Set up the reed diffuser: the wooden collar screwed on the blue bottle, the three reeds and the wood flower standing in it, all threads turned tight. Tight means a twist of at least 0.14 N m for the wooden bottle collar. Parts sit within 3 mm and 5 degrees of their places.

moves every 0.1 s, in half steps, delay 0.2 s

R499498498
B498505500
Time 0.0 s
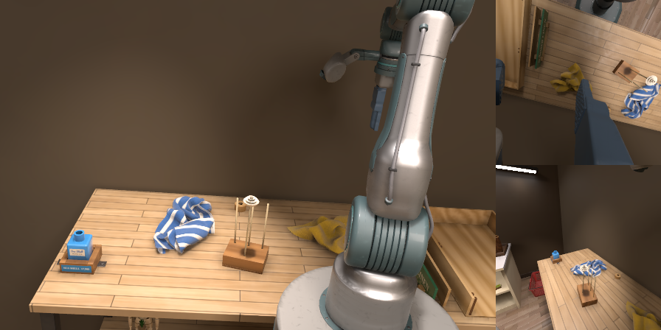C526 R592601522500600499400500496090e574509433

B494517500
R494496494 B490532500
B486543500
B485547500
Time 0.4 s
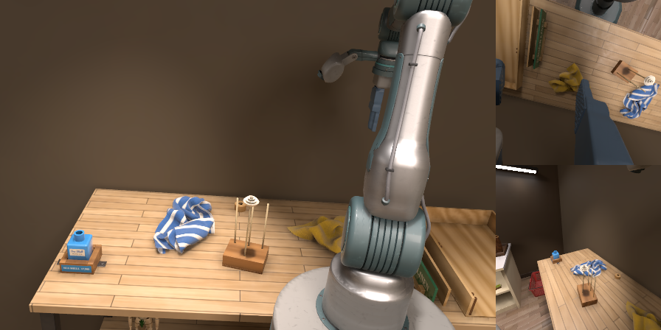C526 R588601521499600499400499497090e571509432

B486542500
B490530500
B496514500
hold
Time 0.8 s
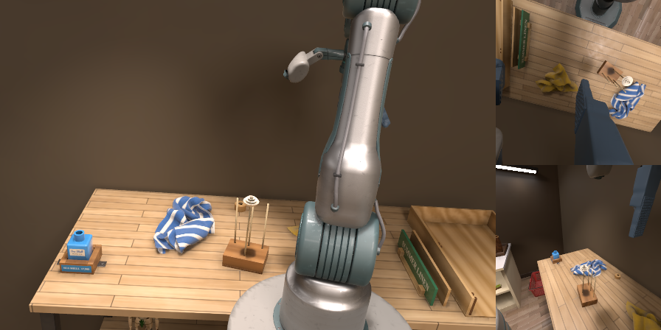C526 R567600513500600499400500496090e552509425

hold
hold
hold
hold
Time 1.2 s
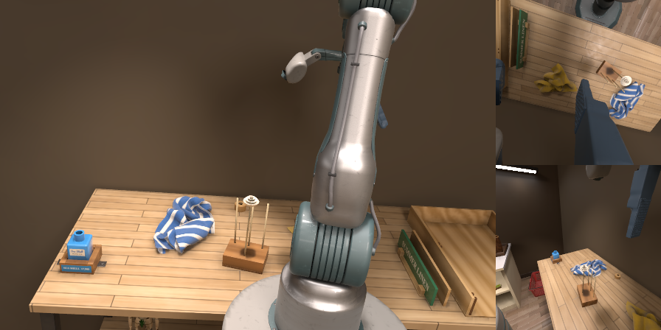C526 R568601513500600499400500497090e549509425

hold
hold
hold
hold
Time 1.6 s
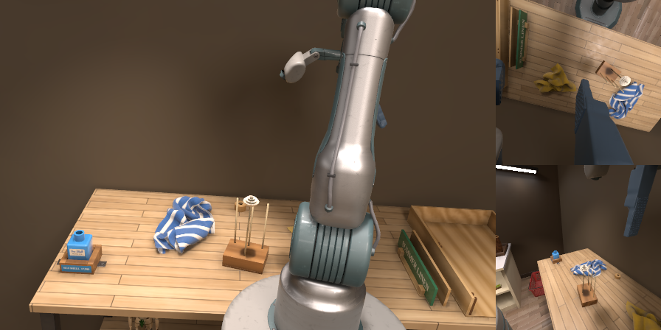C526 R567601513500600499400500496090e549509424

R480514518504498500474
R463530541507498501500
R449544561510496501500
R444550568513496502500
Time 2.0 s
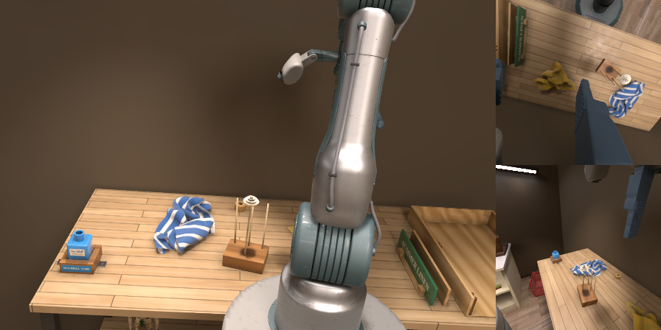C526 R564603516500600501400500496090e549509425

R442550569514496501500
R442550569515496503500
R442550569515496503500
R442550569515496503500
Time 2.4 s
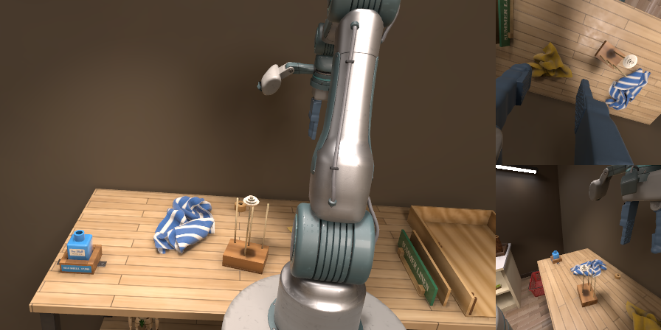C526 R553614531499600509400500493064e547512436

R440550570515496503500
R442550569515496503500
R442550569515496503500
R442550569515494503500
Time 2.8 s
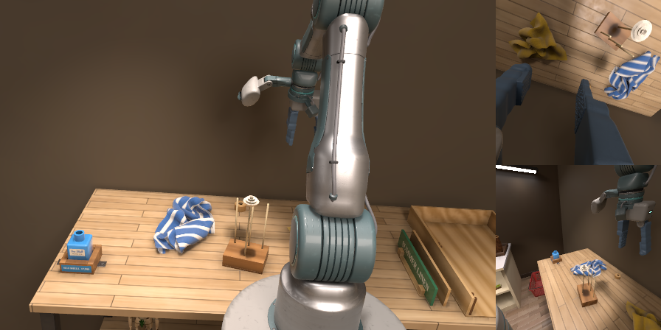C526 R541626547497598518401499490064e544517449

R441550572515496503500
R441550572514496501500
R442550569514496501500
R442550569515496503500
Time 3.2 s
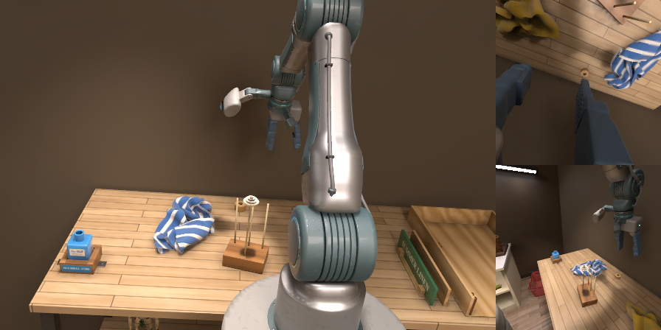C526 R528637562496596527401499487064e540525462

R442550569515494503500
R445548570515494503500
R446546567515496503500
R450544562514496501500
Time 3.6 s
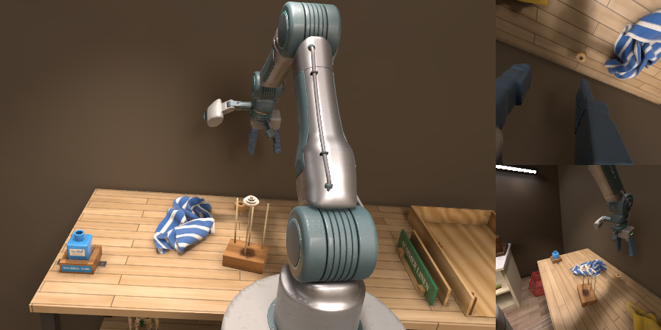C526 R515649578493593536401500483064e533536474

R459534550513496502500
R474522535
R489508518505500502500
R497500504
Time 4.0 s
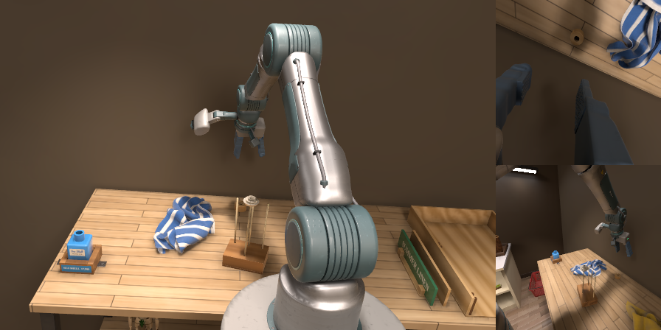C526 R505658591492590543402500481064e528547483

hold
hold
hold
hold
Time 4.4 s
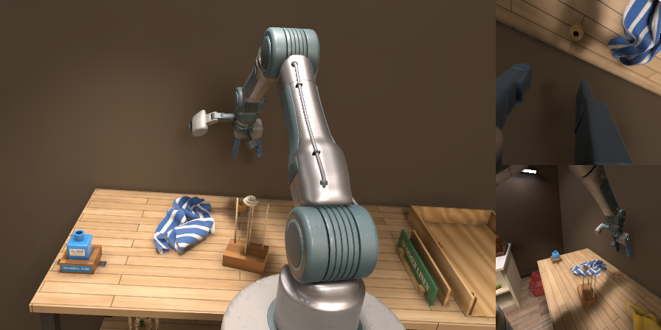C526 R504659592491589545402500481064e527550485

R503496496
R504494495
hold
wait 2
R502500499
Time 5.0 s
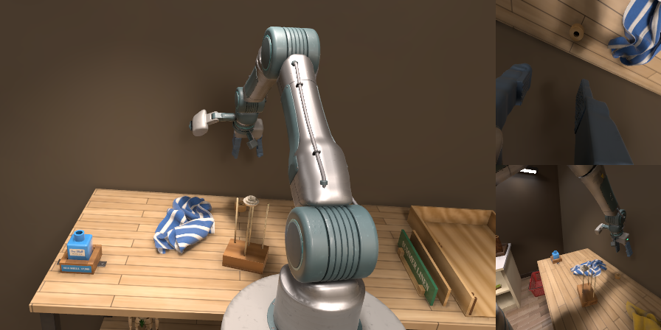C526 R505659592491589545402500481064e527549485

R501510497e498522505
R501524497e500536504
R501540497e500548504
R502546499e499552507
R503550496e500554509
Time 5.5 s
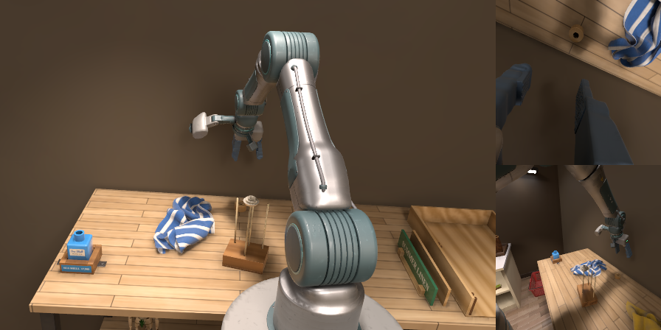C526 R505662592491589545402500481064e527552485

R503544496e499550507
R503538496e500548504
R501538497e500550504
R501540497e500550504
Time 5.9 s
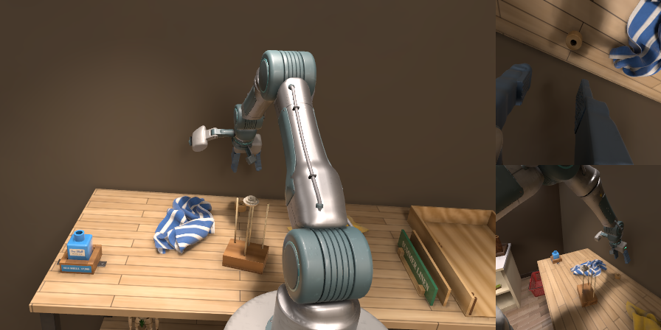C526 R505673592491589545402500481064e527562485

R501540497e498550505
R502536499e500548504
R501536497e500548504
R501536497e500548504
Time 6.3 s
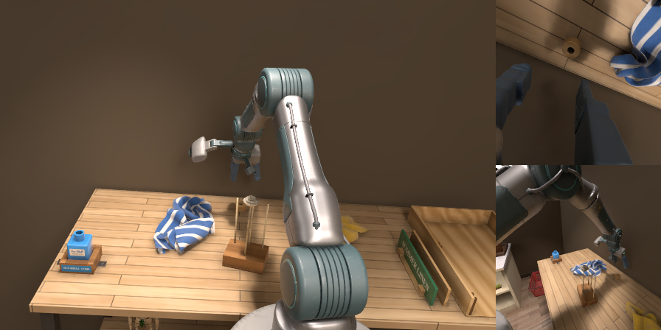C526 R505682592491589545402500481064e527572485

R501532497e501546502
R502520499e501534502
Re501518502
hold
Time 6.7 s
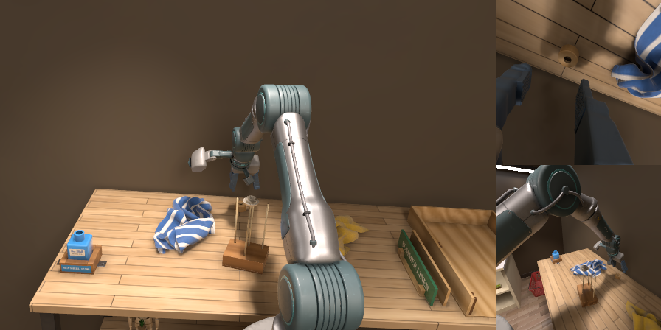C526 R505690592491589545402500481064e527580485

hold
hold
hold
R504528500
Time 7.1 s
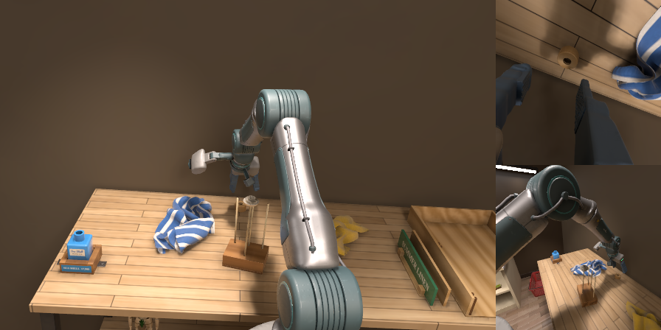C526 R505691592491589545402500481064e527582485

R505558502
R506572506
R506562510500500500500
R504550511
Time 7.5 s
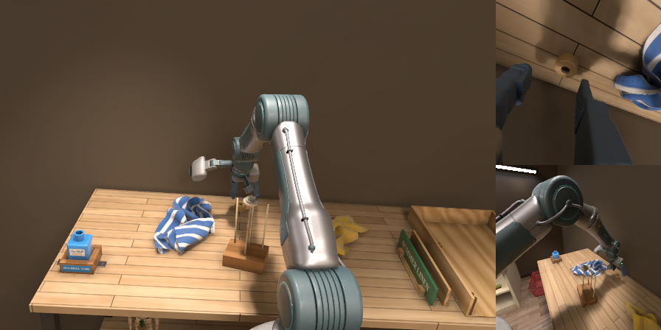C526 R505700593491589544402500481064e527586487

R504536511
R504518507
R503504501
hold
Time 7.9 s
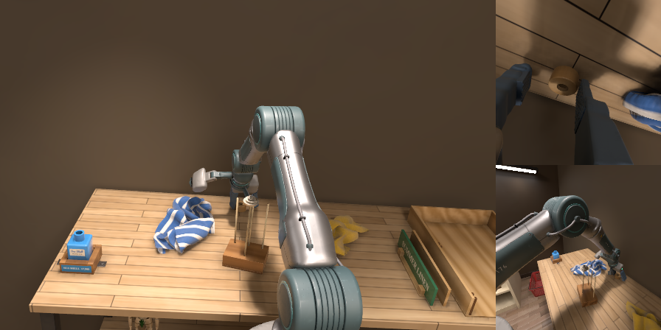C526 R506710596491589544402500481064e526594492

R501496497500500500460
R502496499500500500460
R502498499500500500460
R501498497500500500460
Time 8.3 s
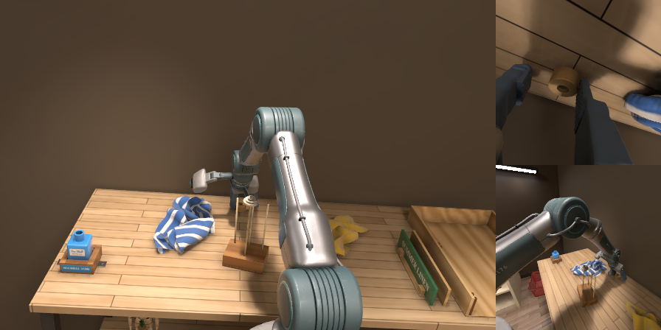C526 R506710596491589544402500481058e526595493

R501498497500500500490
R501498497500500500490
R501498497500500500490
hold
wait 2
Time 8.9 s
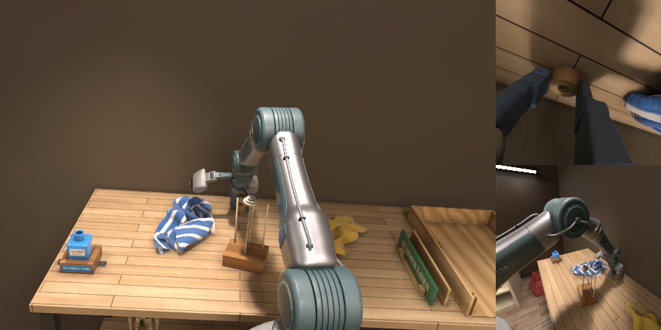C526 R506710596492589544402500481041e526595493

hold
R501466497500498500500
R499432494
R490404487501496502500
R479400479503492501500
R468402472504490503500
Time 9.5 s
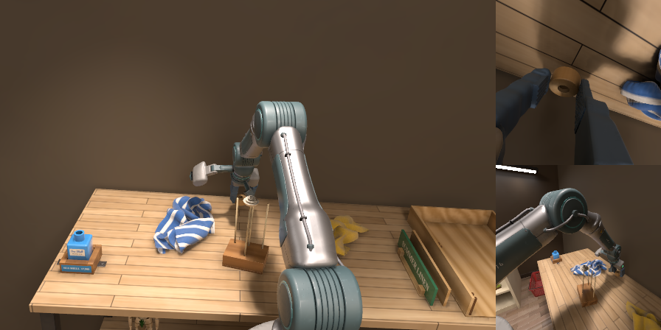C526 R505701595491589544402500480041e527591490

R456414463502490503500
R441436448503490501500
R429458439503490501500
R421478432504490503500
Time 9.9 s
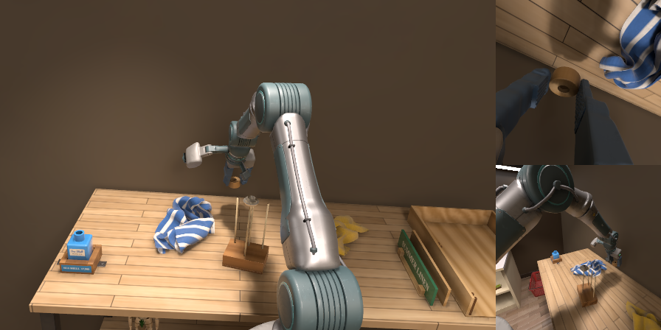C526 R497682589486588546404499473041e526577481

R420488430502490503500
R419492428501490502500
R419492428503490501500
R421492427504490503500
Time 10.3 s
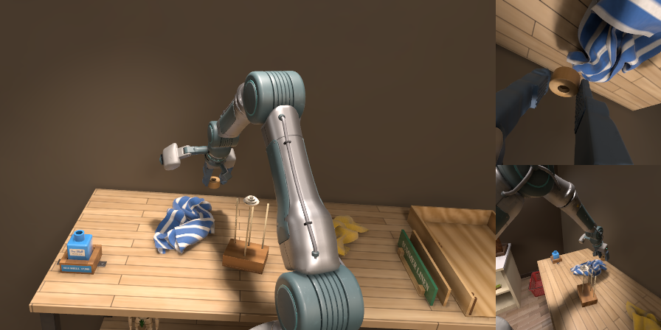C526 R480678575482587547406499466041e520569471

R422492429502490503500
R422492429501490502500
R419492428501490502500
R420492426504490503500
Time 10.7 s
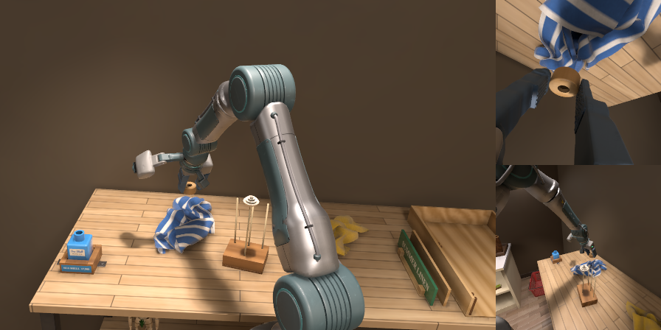C526 R462677560478585547409499459041e514565463

R421492427504492503500
R421492427502490503500
R421492427502490503500
R421492427502490503500
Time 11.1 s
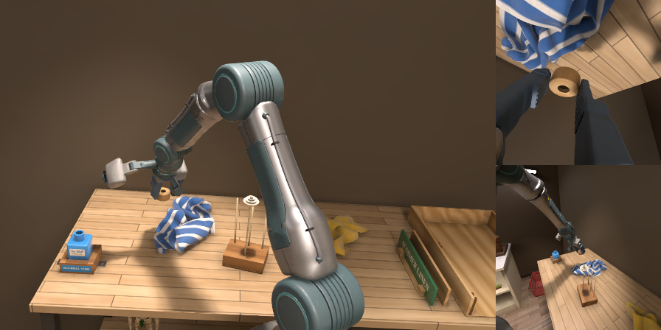C526 R444675545474584548412500453041e507562455

R420492426503490501500
R421494427503490501500
R421492427504490503500
R422492427502490503500
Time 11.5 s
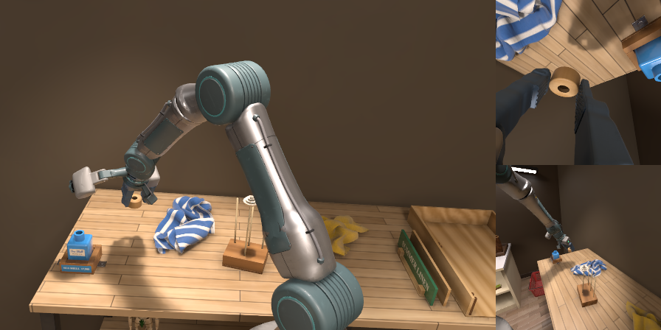C526 R427674530470583548415500447041e500561448

R422492427502490503500
R424494430502490503500
R430494436503490501500
R446494448503492501500
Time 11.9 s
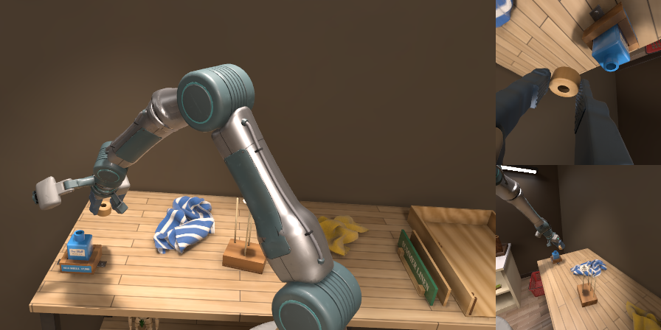C526 R409673515465581547419500441041e493562441

R461494460
R481494478
R496496493499498503500
hold
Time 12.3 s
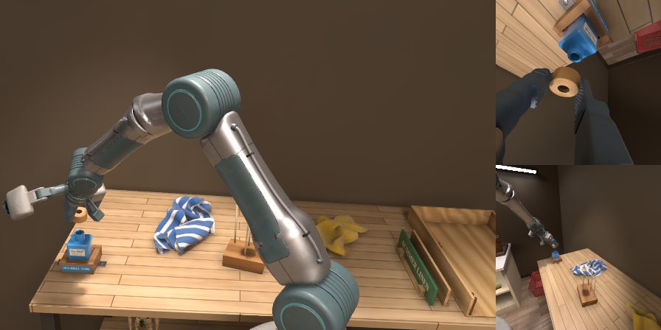C526 R397673505463580547422500438041e488564437

hold
R506520494
R509544491
R508548493
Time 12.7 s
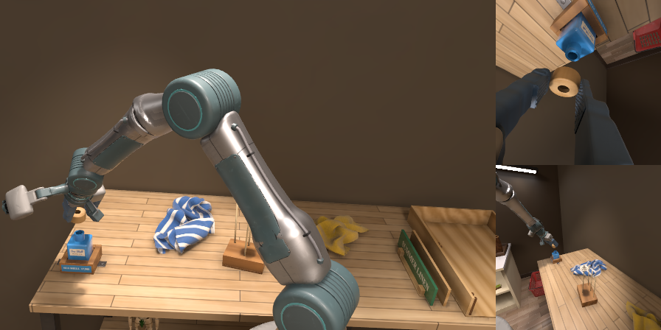C526 R397673505462580546422499437041e488564437

R503536498
R501524502
R498514505
R500506504498500497500
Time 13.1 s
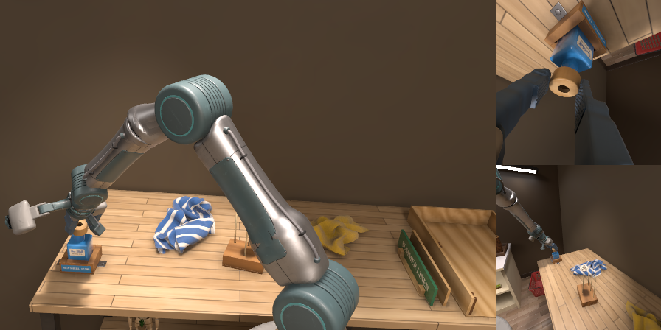C526 R398683504462580546422500437041e484567438

R503504501493500492500
R503502501491500491500
R502504499489500492500
R502508499488500491500
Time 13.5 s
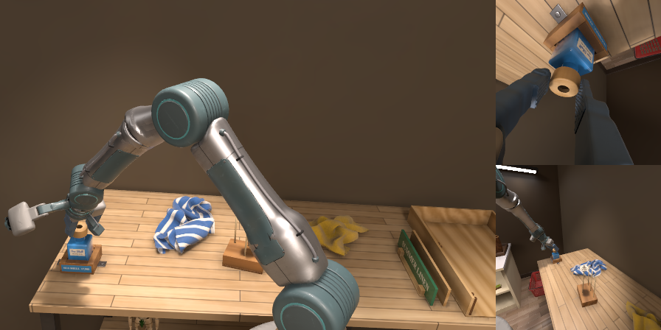C526 R398685505465583544422500437041e483569440

R501512497490500490500
R501508497
hold
R503498496500500500500
